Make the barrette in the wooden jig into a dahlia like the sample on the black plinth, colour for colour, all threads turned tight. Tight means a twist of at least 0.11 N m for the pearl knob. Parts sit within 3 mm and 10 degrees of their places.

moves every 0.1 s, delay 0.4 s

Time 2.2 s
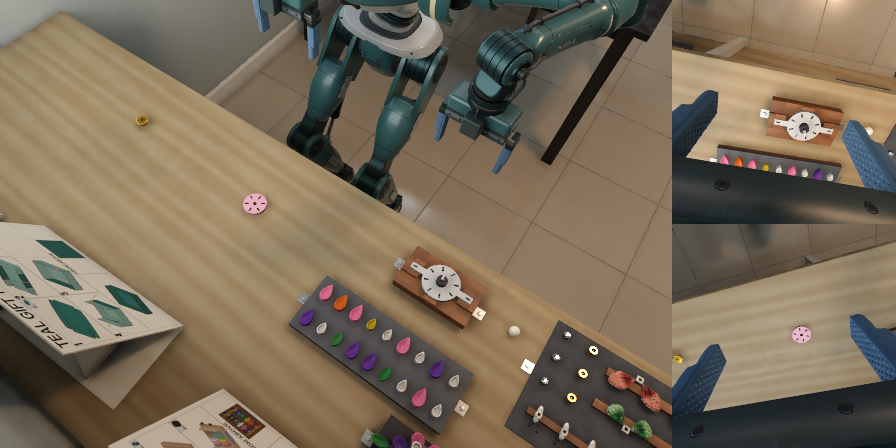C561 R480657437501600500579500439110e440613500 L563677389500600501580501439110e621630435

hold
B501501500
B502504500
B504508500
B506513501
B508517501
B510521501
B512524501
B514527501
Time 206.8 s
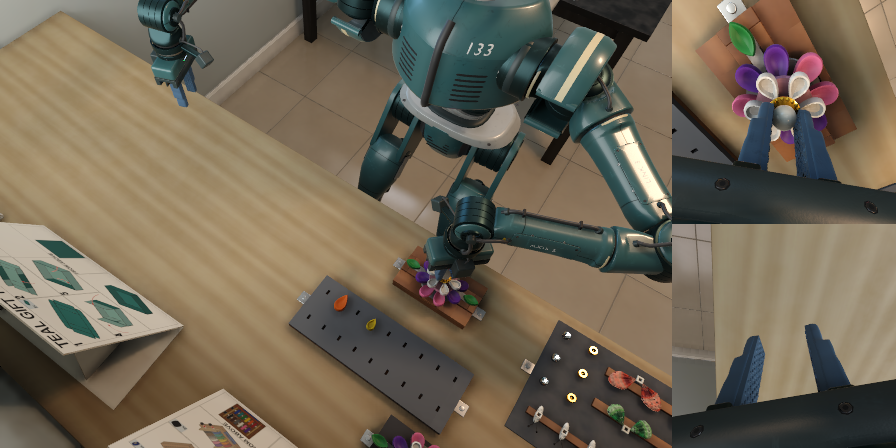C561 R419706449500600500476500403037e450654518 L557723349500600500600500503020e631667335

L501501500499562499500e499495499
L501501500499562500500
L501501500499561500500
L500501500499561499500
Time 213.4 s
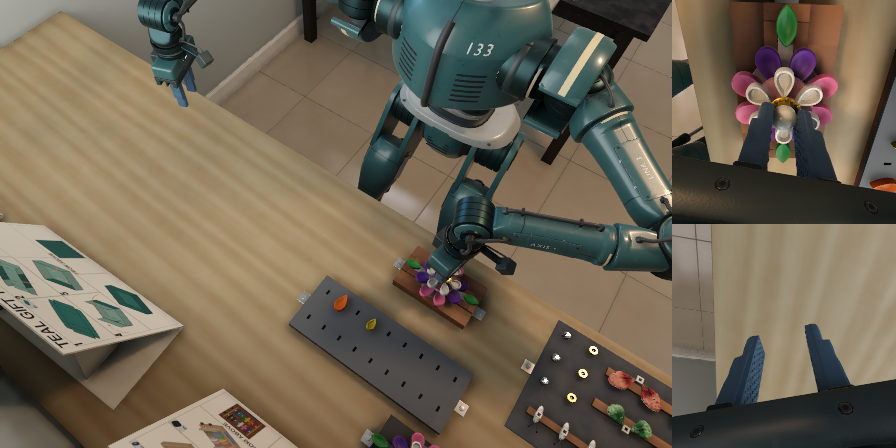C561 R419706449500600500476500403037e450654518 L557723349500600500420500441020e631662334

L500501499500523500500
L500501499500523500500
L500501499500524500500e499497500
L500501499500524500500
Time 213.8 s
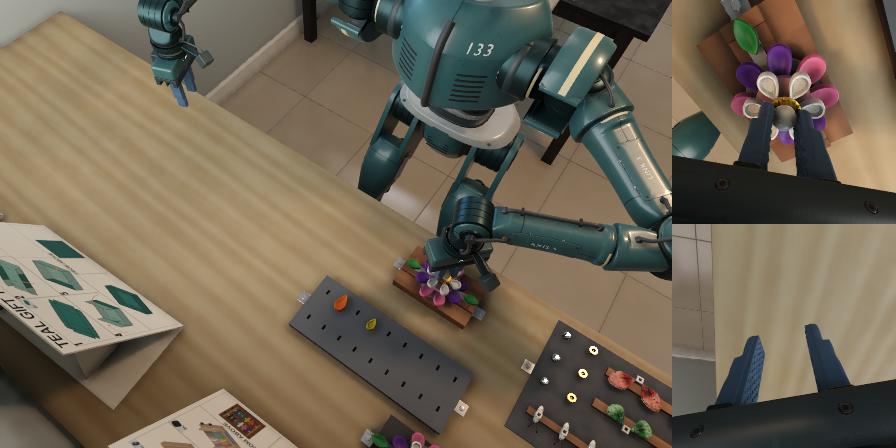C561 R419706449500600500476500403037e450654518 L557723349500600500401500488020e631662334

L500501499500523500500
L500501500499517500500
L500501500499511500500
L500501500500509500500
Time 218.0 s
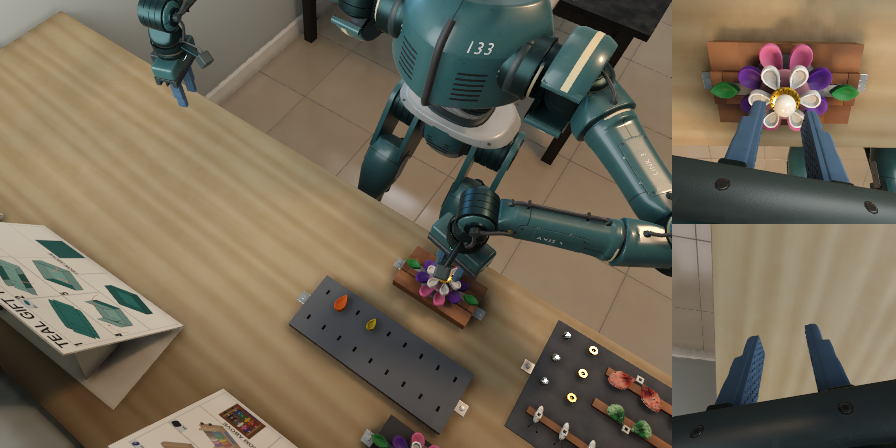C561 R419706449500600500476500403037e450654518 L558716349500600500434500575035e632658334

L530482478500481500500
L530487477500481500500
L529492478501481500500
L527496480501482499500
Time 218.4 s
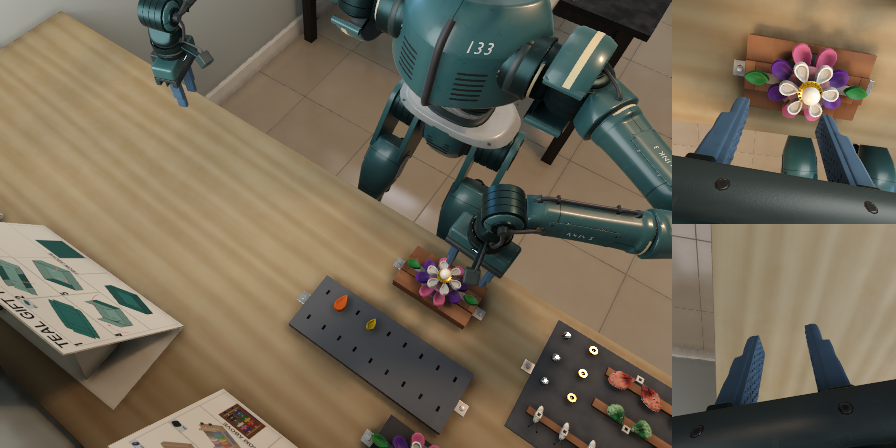C561 R419706449500600500476500403037e450654518 L565707343500600499422500562060e640655337

L523499483500485499500
L515500489500491500500
L507500494500496500500
L502500498500498500500
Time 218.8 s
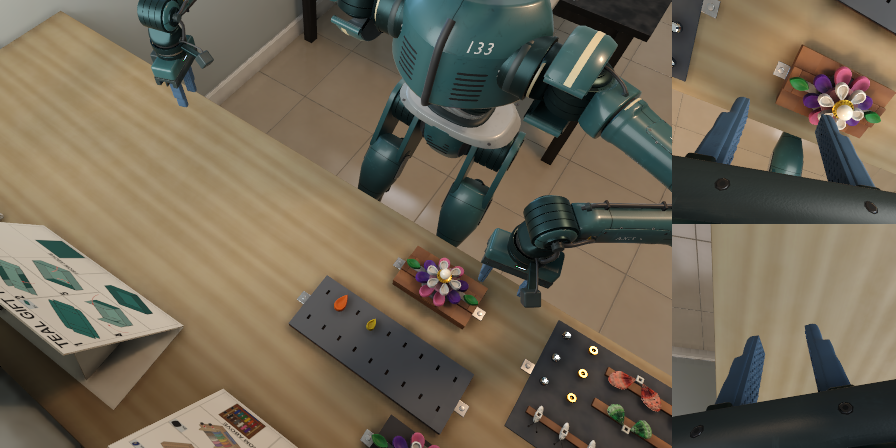C561 R419706449500600500476500403037e450654518 L579701333499600500406499535060e654653345

hold
hold
hold
hold
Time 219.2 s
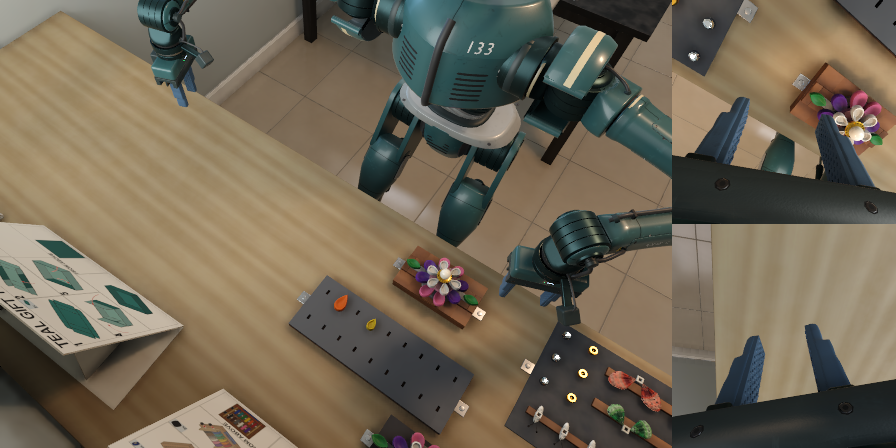C561 R419706449500600500476500403037e450654518 L584701329500600500403499524060e657653348

hold
hold
hold
hold
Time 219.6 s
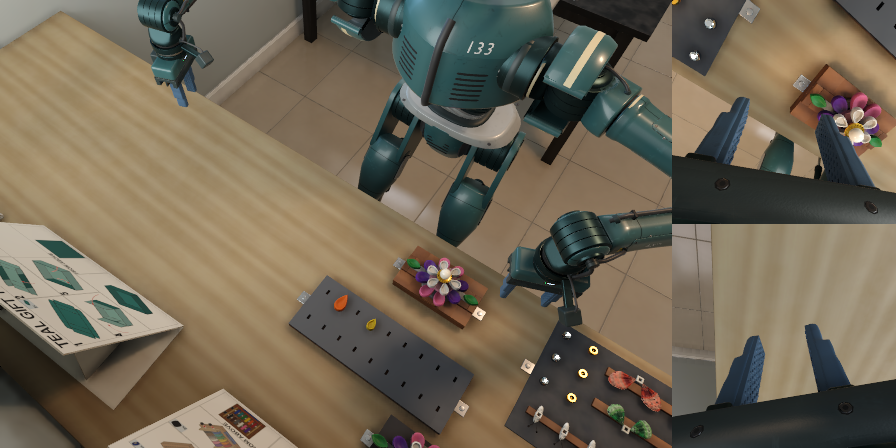C561 R419706449500600500476500403037e450654518 L584701328500600500403500523060e657653348

hold
hold
hold
hold
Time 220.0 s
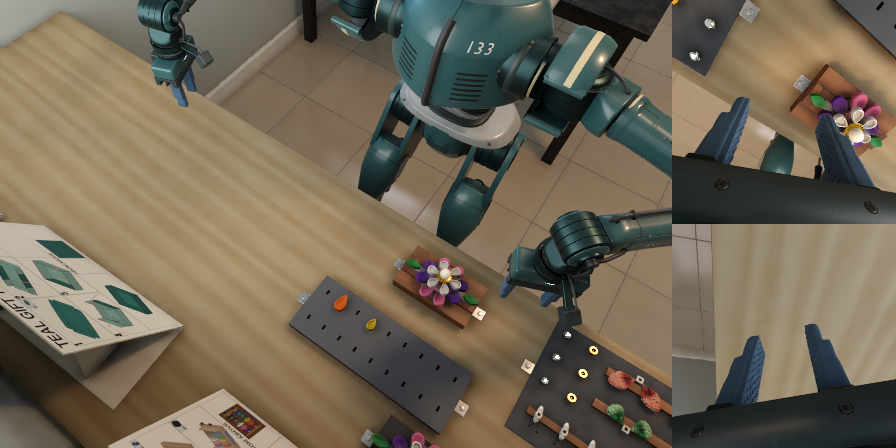C561 R419706449500600500476500403037e450654518 L584701328500600500403500523060e657653348

done
